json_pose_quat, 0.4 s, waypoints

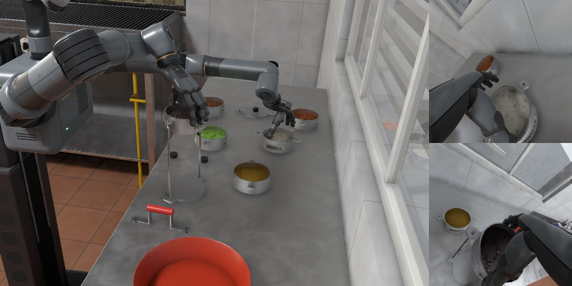R 468 -10 264, -4 2 -100, 80 -60 -4, 96, tips 17 -13 121, 30 114 118, 6 117 119, -18 111 118. L 759 325 66, -2 -1 -100, -52 -85 2, 96, tips 17 26 116, 31 -120 115, 6 -120 117, -19 -120 113. Base. Camera 676 -1104 764, -10 87 -47, 99 13 3
{"right": {"position": [0.468, -0.010, 0.264], "rotation": [0.016, -0.894, -0.448, 0.013], "gripper": 0.096, "thumb": [0.017, -0.013, 0.121], "index": [0.030, 0.114, 0.118], "middle": [0.006, 0.117, 0.119], "ring": [-0.018, 0.111, 0.118]}, "left": {"position": [0.759, 0.325, 0.066], "rotation": [0.007, 0.963, -0.269, -0.009], "gripper": 0.096, "thumb": [0.017, 0.026, 0.116], "index": [0.031, -0.120, 0.115], "middle": [0.006, -0.120, 0.117], "ring": [-0.019, -0.120, 0.113]}, "base": [0.000, 0.000, 0.000]}

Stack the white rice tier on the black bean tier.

{"right": {"position": [0.468, -0.010, 0.261], "thumb": [0.017, 0.018, 0.124], "index": [0.030, 0.094, 0.124], "middle": [0.006, 0.101, 0.122], "ring": [-0.018, 0.104, 0.121]}, "left": {"position": [0.758, 0.325, 0.067], "index": [0.030, -0.120, 0.115], "ring": [-0.020, -0.120, 0.113]}}
